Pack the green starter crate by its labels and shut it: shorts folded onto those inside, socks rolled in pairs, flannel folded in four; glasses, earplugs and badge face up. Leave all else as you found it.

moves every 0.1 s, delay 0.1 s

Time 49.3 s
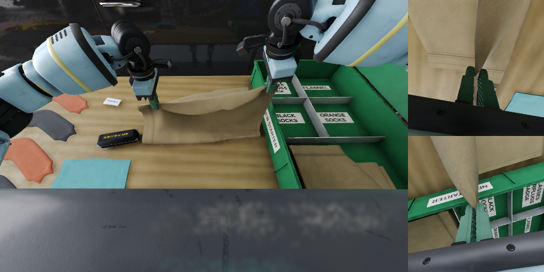C558 R552577340521597513499487599004e607530292 L457598343500600500501500400008e398550294 E500558

hold
hold
hold
hold
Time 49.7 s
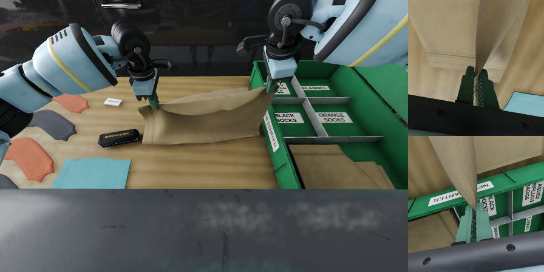C558 R552576341521597514499486599004e607530294 L457597343500600501501501400008e398551296 E500558

hold
hold
hold
hold
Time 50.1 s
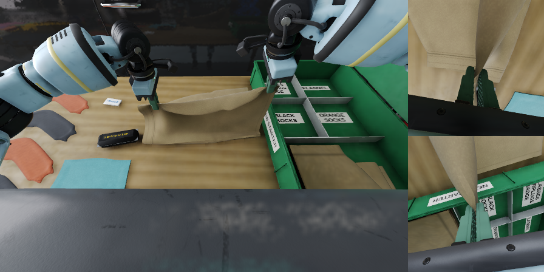C558 R552576341521597514499486599004e607530293 L457597343500600500501500400008e398551295 E500558

hold
hold
hold
hold
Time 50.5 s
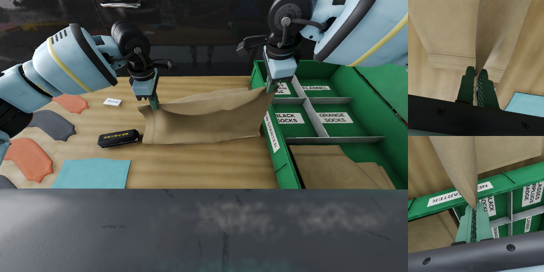C558 R552576341521597514499486599004e607530293 L457597343500600500501500400008e398551295 E500558

hold
hold
hold
hold
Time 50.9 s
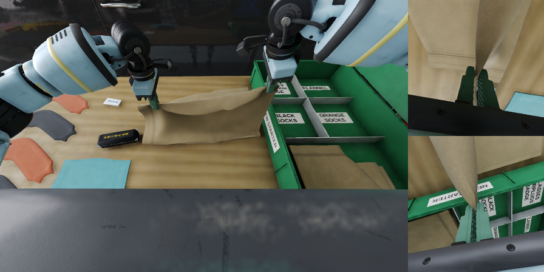C558 R552576341521597514499486599004e607530293 L457597343500600500501500400008e398551295 E500558

hold
hold
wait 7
R500508514502500500500 L500505507
R500517529504500500500 L500510513
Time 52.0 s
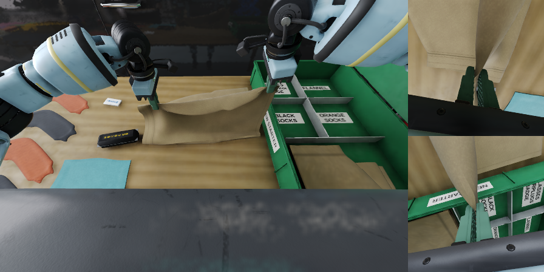C558 R552576341521597514499486599004e607530293 L457597343500600500501500400008e398551295 E500558

R500521535504500500500 L500512516
R499520535504500500500 L500511516
R500520534505500500500 L500511515
R500521534505500500500 L500511515
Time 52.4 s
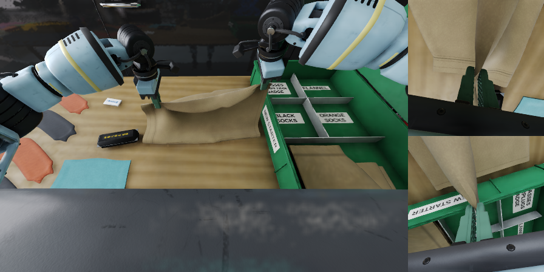C558 R552584354521596518499482598004e601534296 L457602349500600500501500400008e402552297 E500558

R499520534505500500500 L500511516
R499521533505500500500 L499512516
R500523531505500500500 L499514514
R500527528505499500500 L500515513
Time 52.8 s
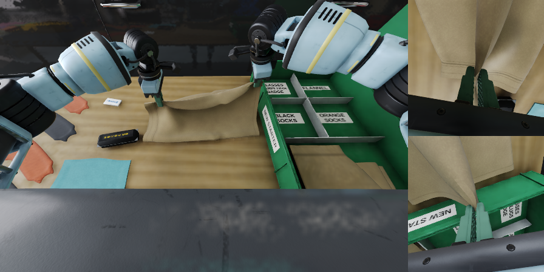C558 R552593369521595524499475597004e594539300 L457607356500600500501500400008e407554299 E500558

R500528527505499500500 L500514513500500500500
R500529527504500500500 L500514514
R500528526504500500500 L500515513
R500528525505500500500 L500515512
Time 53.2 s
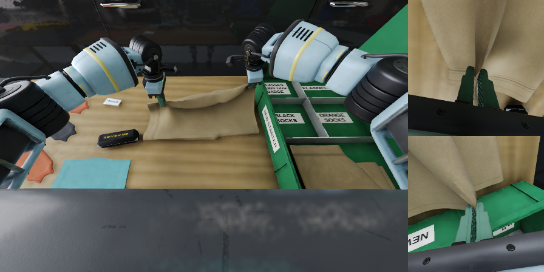C558 R552605381520593530499470595004e585546303 L457614362500600500501500400008e412556300 E500558

R500527521505500500500 L500514510
R500526517 L501514507
R500524515503500500500 L500514506
R500522513503500499500 L500513505
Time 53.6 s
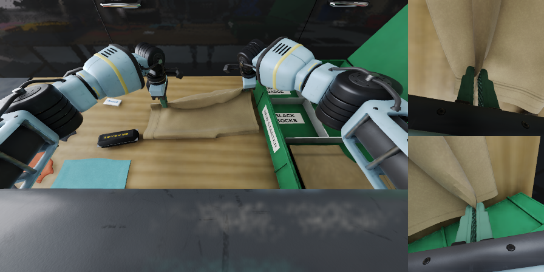C558 R552617391520592534499465594004e574553304 L457620367500600500501500400008e418559301 E500558

R500514508 L500508503
R500504503
R501500501501500500500
hold
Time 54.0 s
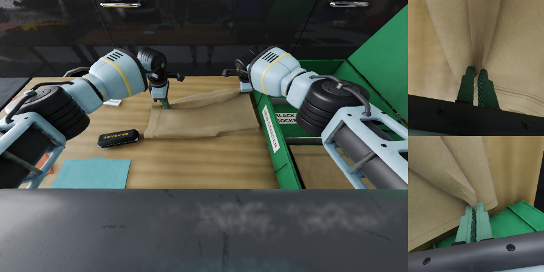C558 R551623394521591537499463593004e567557304 L457624368500600500501500400008e420560302 E500558

hold
R500500502501500500510 L499500502501500499505
R500498504503500500521 L499500504502500499517
R500497504504500500500 L500500504503500500500
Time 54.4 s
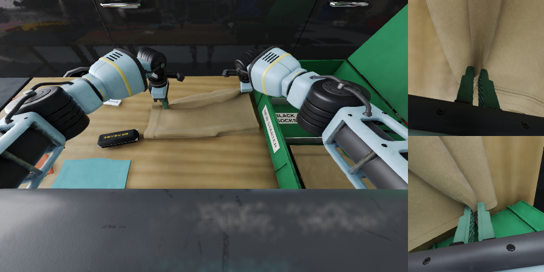C558 R552623395520590537499462592014e567557304 L457624369500600501501501400013e420560302 E500558

R500496504504500500512 L501499504503500500512
R500497505503500500500 L501499504503500500500
R499497505503500500512 L500499504503500500512
R499497504504500500500 L500500504503500500500
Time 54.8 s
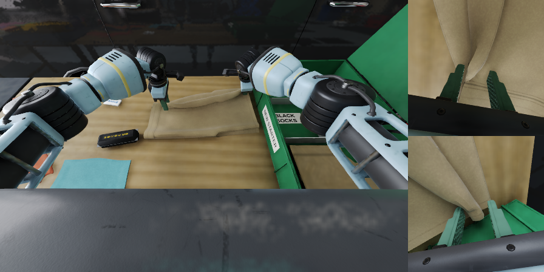C558 R552622397521588542499457590037e569557304 L457624370500600505501505400037e419560301 E500558

R501496504504500500500 L500500504503500500500
R500498503 L500499503
hold
L500500500
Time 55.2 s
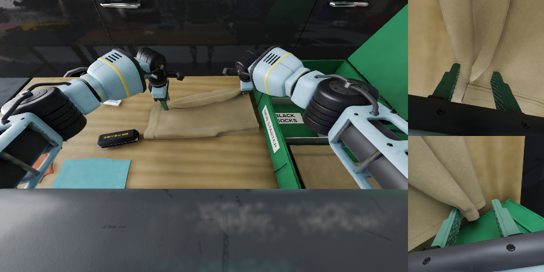C558 R552621398521586546499453588049e570556304 L457623372500600509501509400049e418560301 E500558

hold
hold
hold
R500500503502500500500 L505500505503500499504
R500500506503500500500 L510499510506500497508
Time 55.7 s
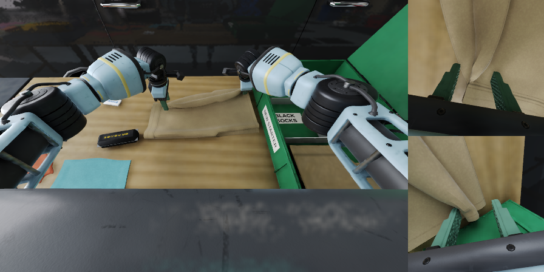C558 R551621398521586546499453588049e570556304 L457623372500600509501509400049e419560301 E500558

R499500507504500500500 L513499512508501496500
R499500506504500500500 L512499511508501496500
L508500507
R500500501e500507498
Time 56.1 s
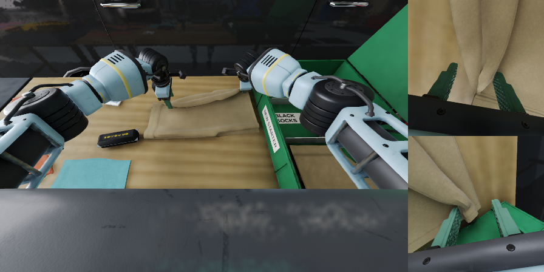C558 R551621401521584551499448586049e569557304 L462623377505598519501519402057e419561301 E500558

Re500510498
hold
Re499508498
R500500500
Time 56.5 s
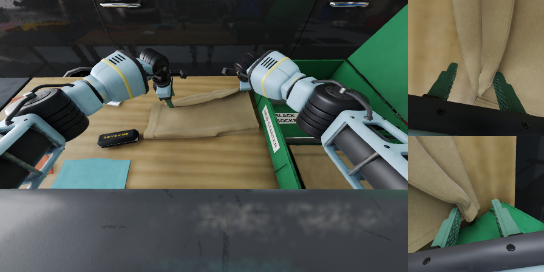C558 R551621401520583551499448585049e569560303 L462623377506598520501520402057e419561301 E500558

Re498510497 L500500500500500500503
R500500503502500500500 L504500504503500499500
R500501505503500500500 L510499509506501497500
R500500507504500500500 L514499511507501497500
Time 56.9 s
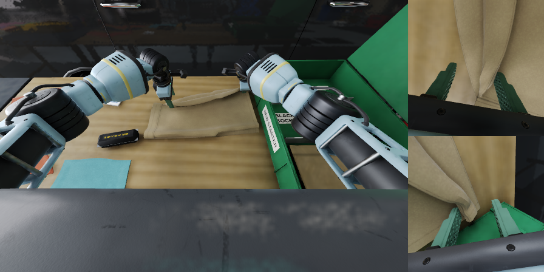C558 R551621402520583552499447585049e568564302 L463623378506597522501522402060e419561301 E500558

R499500507504500500500 L516498511507501497500
R499500507503500500500 L517498510507501497500
R499499507503500500500 L516498510507501497500
R498497507503500500500 L517498510507501497500
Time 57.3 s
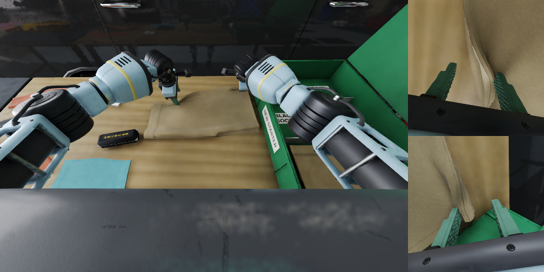C558 R551621404520580556499443582049e566564302 L470622383511594532501532405060e422562301 E500558

R498498506502500500500 L517498510507501497500
R499498506502500500500 L517498510507501498500
R499499506503500500500 L517498510507501498500
R499499507503500500500 L517497510507501497500
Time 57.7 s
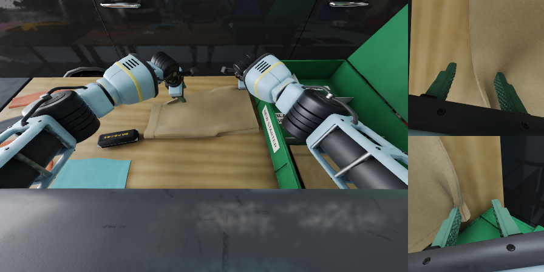C558 R550620407520578559499440580049e562562302 L477621387515590541501542409060e426563302 E500558

R500499507502500500500 L516497511506501497500
R498498506502500500500 L517497512505502497500
R499498504502500500500 L517497512505502497500
R500492504502500500500 L517497512505502497500
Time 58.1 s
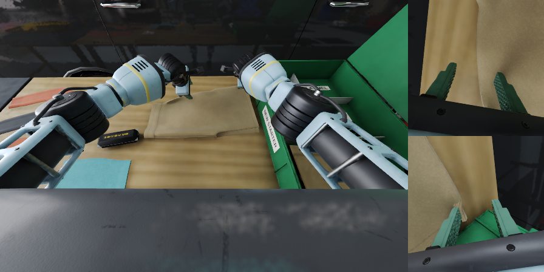C558 R550619410520576562499437578049e554560302 L484620392520585549501550413060e431563302 E500558

R502484503 L517497512505502497500
R503480501 L517497512506501497500
R503481499 L517497512506501497500
R502480498 L512490509504501498500
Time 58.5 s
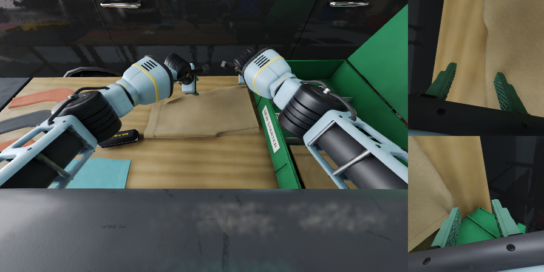C558 R550613411520575563499436576049e560559303 L492619397525580555501556417060e438564303 E500558

R502480499 L506482506502501499500
R502479499 L504477504502500500500
R502481499 L504478503502500500500
R503480499 L503478504
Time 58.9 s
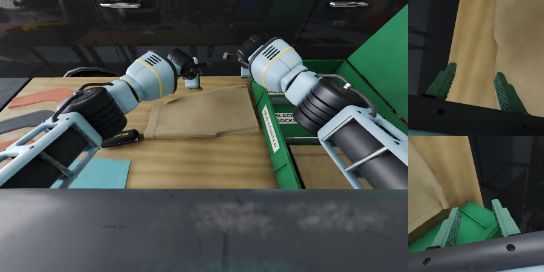C558 R551604410520575563499436577049e567557304 L496612400527577558501560420060e442561303 E500558

R502480499 L503479503501500500500
R501487499 L503485502
R500496500
L500500500
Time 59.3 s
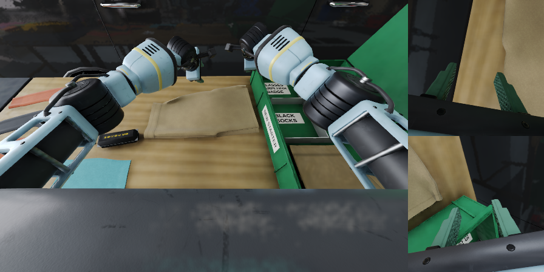C558 R552597410520575563499436576049e571554304 L497604402527576559501561421060e441557304 E500558

hold
R499500500500500500503
R496501497500503503500 L499501491500495498500
R492502494500507508503 L499502479499488495503
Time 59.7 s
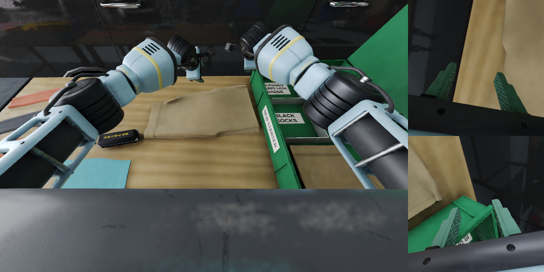C558 R552597410520575563499436577052e571553304 L497603402527576559501561421060e441557304 E500558

R490503492500508510500 L498503472498485493500
R489502492500508510503 L498502471497485493500
R490503492500509510500 L499502472497485493500
R489503492500509510503 L500503472497485493503
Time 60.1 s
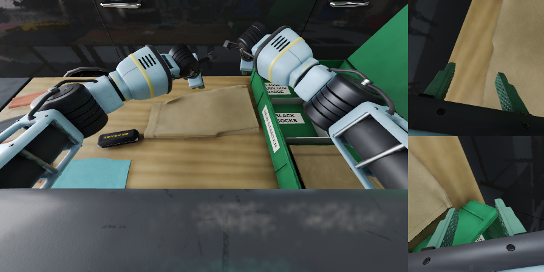C558 R548598407517577561516437576058e572555304 L497604391522575562522558422063e430560303 E500558

R489503492500508510500 L499504472497485493500
R489503492501508510503 L499502472497485493500
R489503493501509510500 L498503472497485493500
R489503493500509510503 L499503471498485493503
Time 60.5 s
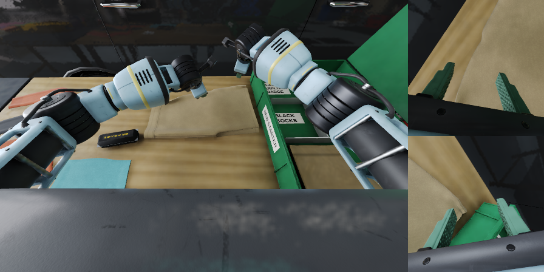C558 R543599403512579560535440572064e574557303 L496606378515576563546552427066e424564301 E500558

R489502492500508510500 L498503471497485493500
R490502492500508510503 L499502472497485493500
R490503493500509510500 L499503472497485493500
R489503493500509510500 L499504472497485493500
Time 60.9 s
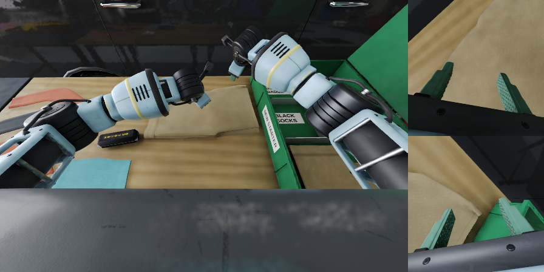C558 R538600400508581559553447566070e575559302 L496607365509577564566543439069e421569299 E500558

R486504494500509509500 L500505476497486493500
R483507495499509507500 L502506481498486493500
R482509495499510507500 L503506484498487493500
R481508496499510508500 L503507484497487492500
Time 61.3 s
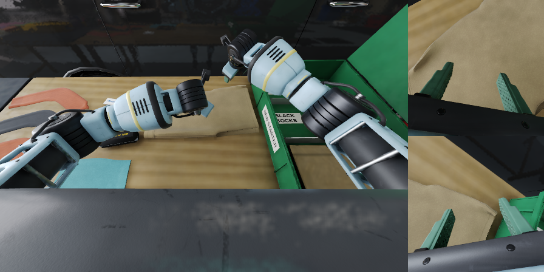C558 R532602397505582557569456558070e573562302 L496609355504578562583532454069e421575297 E500558

R482508496499510507500 L503506484497487492500e504508497
R481508496499510507500 L503506484497487493500e502501500
R481508495499510507500 L503507484497488493500e501498501
R482508495499510507500 L502507484498487492500e501498501
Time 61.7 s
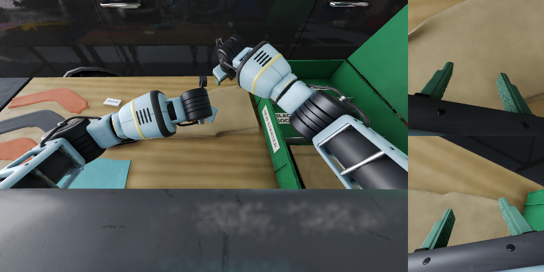C558 R524606395504583555582466546070e566564302 L497611348502580560593520470069e423578295 E500558

R482509495499510507500 L502507484498487492500e501498502
R482508496499510507500 L503506484497488492500e501497502
R481507496499510507500e485498500 L503506484497487492500e502497502
R481507496499510507500e485497499 L503506485497487493500e502498501
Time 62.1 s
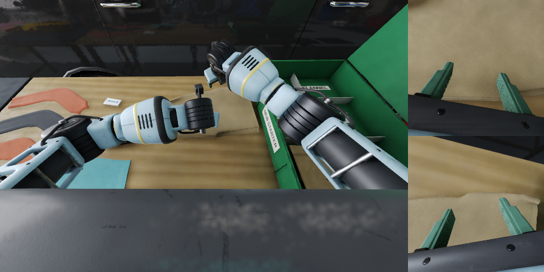C558 R516609393503585553591476533070e559565301 L498614340500582557599508489069e423577296 E500558

R482508496499510508500 L502505489498492495500e502499501
R481508496500510508500 L501502496499497498500
R481508496499511507500
R482508496499510507500e483494498
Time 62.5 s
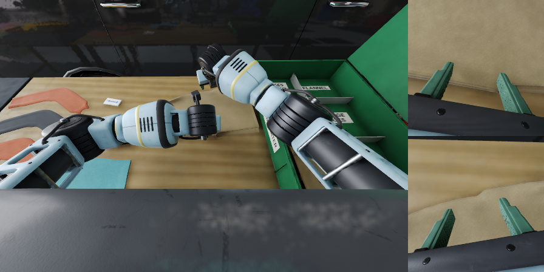C558 R508613392501586552597487519070e553565301 L499616336499584555600500501069e424576296 E500558

R482507496499510507500e484494498
R483507496499510507500
R487506496499507505500
hold
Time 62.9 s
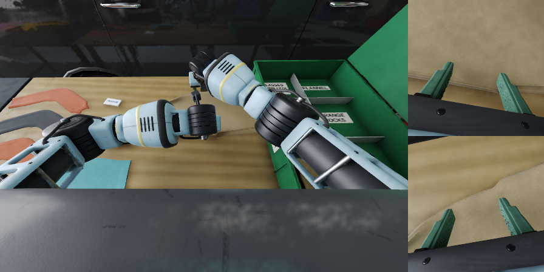C558 R500616390500587550600498503070e545563300 L499617336499584554600500501069e424576296 E500558

hold
hold
R501508500 L500508500
R500516499 L500515500
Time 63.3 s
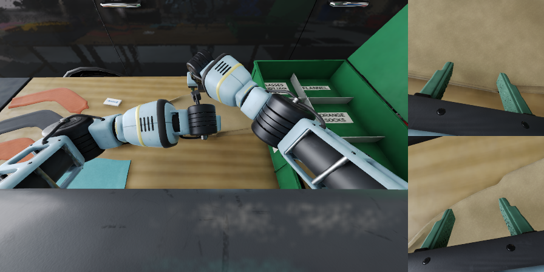C558 R498616389499587550600500501070e543563299 L499616336499584554600500501069e424576296 E500558

R500519498 L500519500
R500517498e499503498 L501518500
R500513499e498501499 L501513500
R501508500e497501498 L500508500
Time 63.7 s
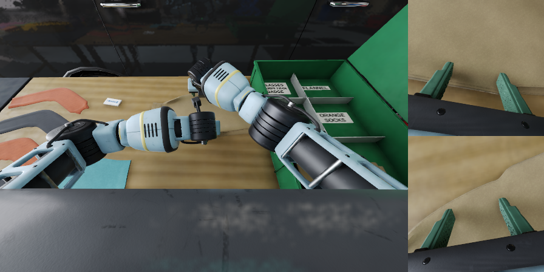C558 R498624389499587550600500501070e542565298 L499624336499584554600500501069e424579295 E500558

R500507500 L500507500
R500508500 L500507500
R501508499 L500505500
hold
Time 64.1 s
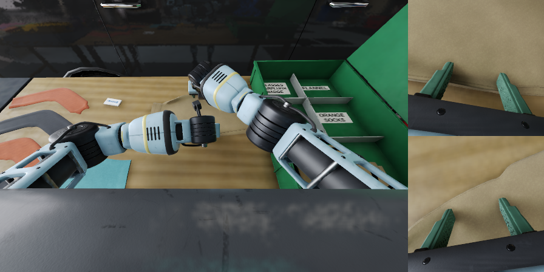C558 R498626390499586550600500501070e540565298 L499627337499584555600500501069e424581295 E500558

hold
R501508500499500499490 L500503500499500500490
hold
hold
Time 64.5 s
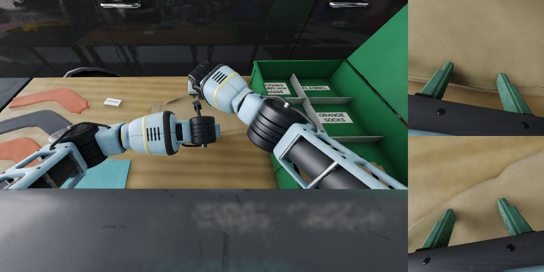C558 R498626390499586551600500501061e540565298 L499627337499584555600500502063e424581294 E500558

hold
R502508499499500500490 L500503500499500500490
hold
hold
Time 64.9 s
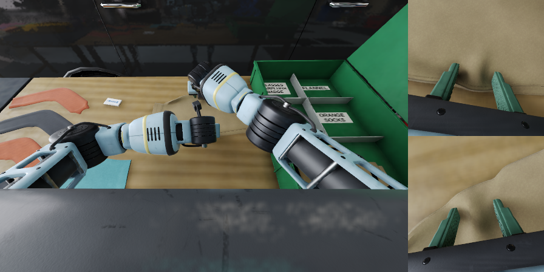C558 R498626389499586551600501502051e541565298 L499627336499584555600500502050e425581294 E500558

hold
R503508500499501499490 L501503501500501500490
hold
R503508499499500500497 L500503500499500500500
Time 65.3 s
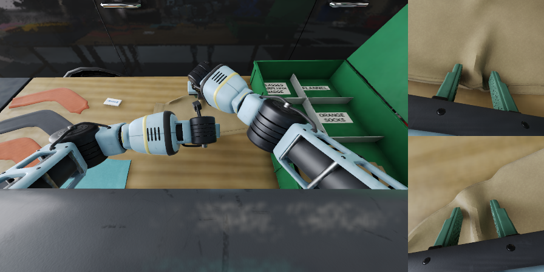C558 R498626389499586551600500501042e540565298 L499627337499583555600500501041e424581294 E500558

hold
hold
R503508500499501499490 L500503500499500499490
hold
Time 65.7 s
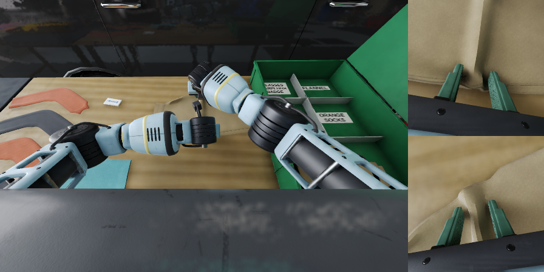C558 R498626389499586551600501502039e542566299 L499627336499583555600500501041e425581294 E500558

L500503501499500500497
hold
L500503500
R502508499498500500490 L500503500499500500490
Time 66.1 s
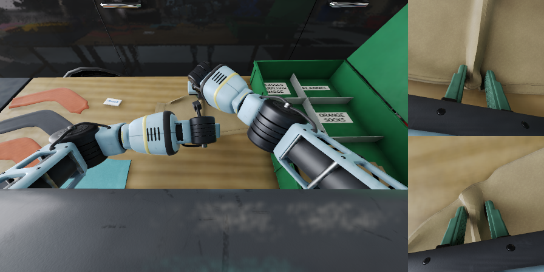C558 R498626389499586551600500501031e541566298 L499627337499583555600500501029e424581294 E500558

hold
R502508500499500500497
hold
R502508499499500499490 L500503500499501500490
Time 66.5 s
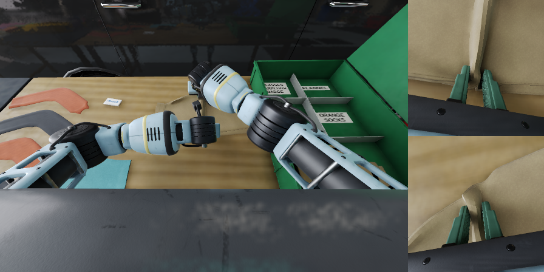C558 R498626389499586551600500501020e541565298 L499627336499584555600500502021e424581294 E500558

hold
L500503500499500500497
hold
R502508500499501500497
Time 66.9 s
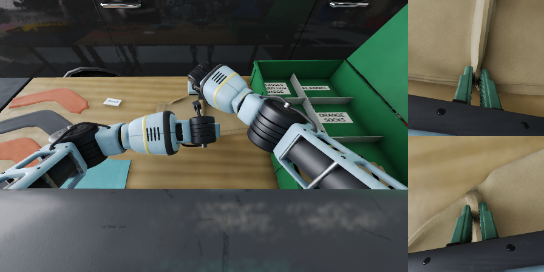C558 R498626389500586551600499502013e541565298 L499627337499584555600500501012e424581294 E500558

R502508500499501500494 L500503500499500500494
R502508500499500500494 L500503500499500500494
R502508500499500500495
R502508500499500500495
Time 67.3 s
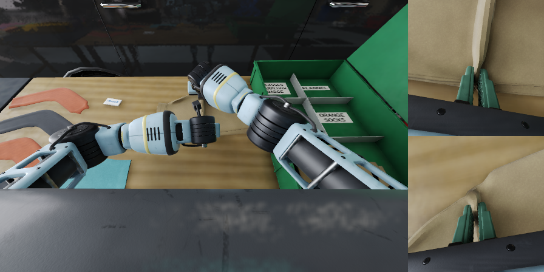C558 R498626389500586551600500501008e541565298 L499626337499583555600500502009e424581294 E500558

L500504499499501500500
hold
hold
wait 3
R502500499 L500495498
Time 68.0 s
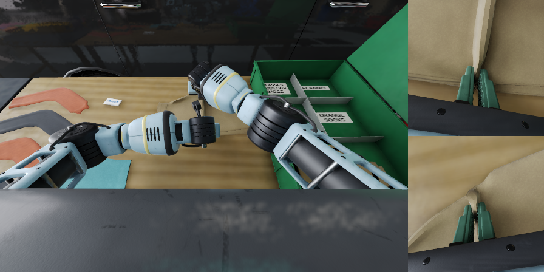C558 R498626389499586551600500502008e541565298 L499627337500583555600500502009e424581294 E500558

R502491498 L500487497
R502484498 L501481497
R501480498 L500480496e499483508
R500480498 L500480496e499478510
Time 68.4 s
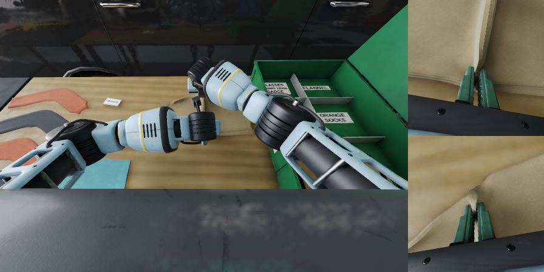C558 R499621388500587550600500501007e545565299 L500620335500584555600500501008e424579295 E500558

R500480498 L499480497e500482508
R500481497 L500481496
R501482498 L500482497
R500488499 L500489498
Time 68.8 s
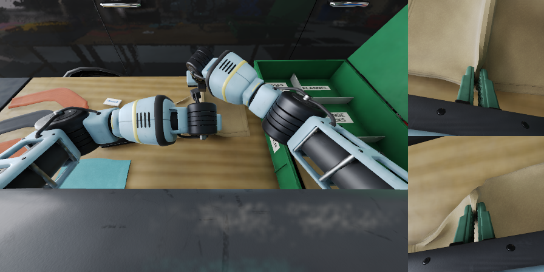C558 R499612386500587550600499501007e550563301 L499612334500584555600500501008e424572298 E500558

R500496500 L500496499
hold
hold
hold
R501486500502502500500 L498487500498502501500
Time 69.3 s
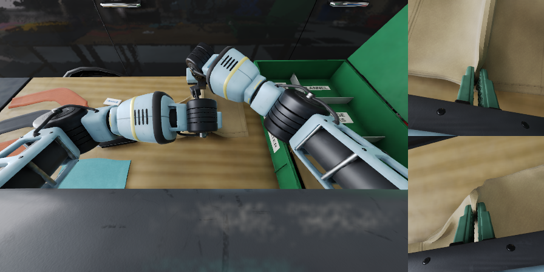C558 R499610386500587550600499501007e551562301 L499610334500584555600500501008e424571299 E500558

R502473500503503501500 L497473500497503501500
R503467500502504501500 L496468500498503500500
R503468499500504500500 L496469499499504500500
R503467500500504500500 L496468500499504500500e494477505
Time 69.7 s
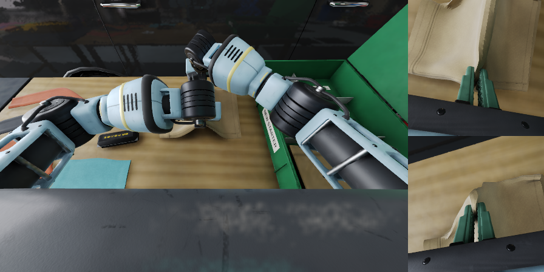C558 R500599386502585552600500497007e553558303 L498599334501585552600500497008e422566300 E500558

R503466500500504500500 L497467500499504500500e493468507
R504467500500504500500 L497467500500504500500e494470505
R503468500500503500500 L497468499500503500500
R503466500500503500500 L497467500499503500500
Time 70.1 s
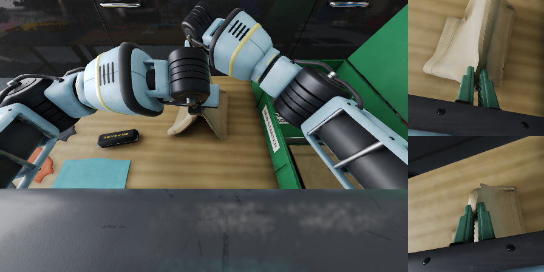C558 R501584386505586552600500491007e553551304 L497584334505585552600500491008e420554303 E500558

R504469500500505500500 L496470501499504500500e494476502
R507474502501507500500 L494475503501507501500e488473500
R509480502503510500500 L492480505503510501500e482480496
R511483502504511501500 L492482506503512501500
